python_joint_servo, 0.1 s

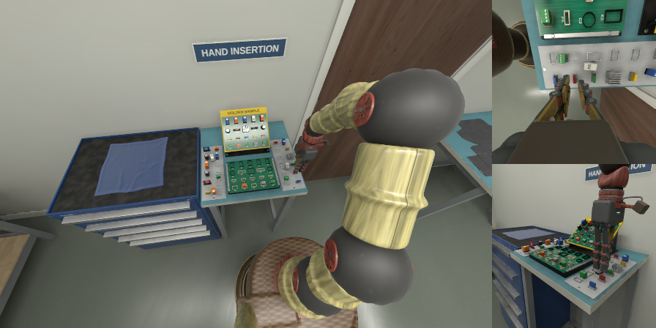R joints 13 8 28 106 1 38 -107, 503 -104 70, 0 1 -100, 100 6 0, 18. Torso joints 300. Camera 47 184 819, 55 -4 -84, -8 -100 0
arm.servo_j([0.224, 0.136, 0.487, 1.858, 0.018, 0.664, -1.871])
arm.gripper.move(0.018)
torso.move(0.300)

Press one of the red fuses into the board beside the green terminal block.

arm.servo_j([0.224, 0.150, 0.503, 1.858, 0.003, 0.626, -1.860])
